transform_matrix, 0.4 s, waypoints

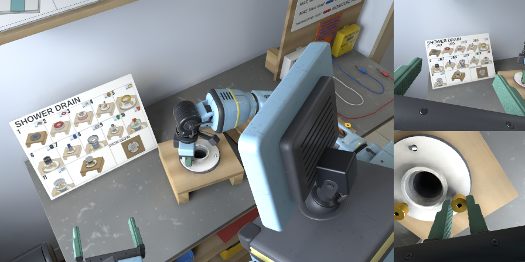R 553 10 963, 0 0 -100, -68 73 0, 22. L 414 373 1180, 93 -36 -7, -36 -88 -29, 110. Base. Camera 18 448 1910, 49 -43 -76, -67 -74 -1
right matrix: -0.734 -0.679 0.001 0.553 -0.679 0.734 0.000 0.010 -0.001 -0.001 -1.000 0.963; gripper: 0.022
left matrix: -0.043 -0.364 0.930 0.414 -0.297 -0.884 -0.360 0.373 0.954 -0.292 -0.070 1.180; gripper: 0.110
base: 0.000 0.000 0.000

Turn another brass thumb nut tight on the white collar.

right matrix: -0.982 -0.187 0.001 0.553 -0.187 0.982 -0.001 0.010 -0.001 -0.001 -1.000 0.963; gripper: 0.000
